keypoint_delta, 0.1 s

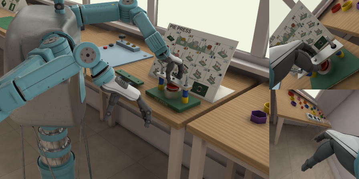R -17 488 795, 0 100 0, 99 0 -14, 96, tips 15 -12 123, 21 106 124, 4 106 125. L 185 606 1338, 2 100 3, -79 3 -62, 35, tips 14 -21 125, 24 -70 126, 7 -71 125. Base. Camera 710, 1 44 90, 100 -1 0

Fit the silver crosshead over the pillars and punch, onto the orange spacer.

R500500500 L500500500496500497504499503t500503500i500497500m500497500 B500500500
